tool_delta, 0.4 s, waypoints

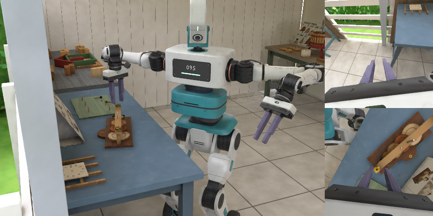R -241 661 1831, 1 100 -2, -69 -1 -72, 43. L 377 643 1323, -52 75 -41, -62 0 78, 30. Base. Camera 784, 0 36 93, 100 1 0

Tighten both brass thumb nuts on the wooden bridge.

R540556456497524531500 L500500500 B500500500
